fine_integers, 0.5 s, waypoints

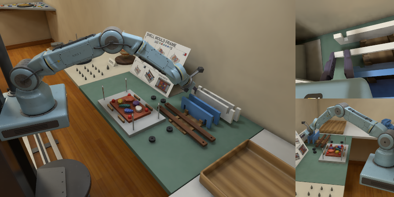R 838 -147 92, 72 18 -67, 22 -97 -2, 21. Base. Camera 265 -961 657, 29 78 -55, 94 -35 0
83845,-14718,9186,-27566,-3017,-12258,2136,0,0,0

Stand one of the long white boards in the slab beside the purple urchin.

81993,-13697,19307,-27657,-3081,-12291,38,-1,17,2
